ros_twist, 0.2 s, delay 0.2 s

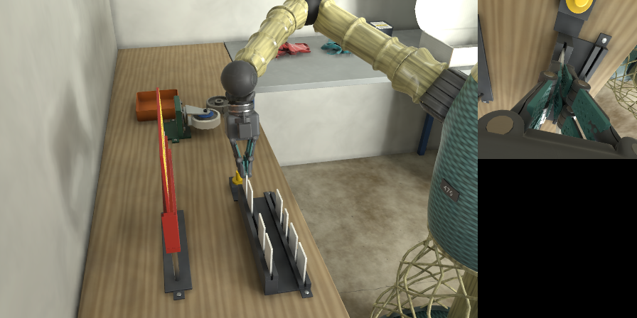R 630 -229 125, 1 26 -97, -100 5 1, 3. Camera 852 672 762, -19 -82 -55, -97 23 -1

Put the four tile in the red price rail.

twist: {linear: {x: 0.004, y: -0.004, z: 0.093}, angular: {x: 0.00, y: 0.00, z: 0.00}}
gripper: {position: 0.000}
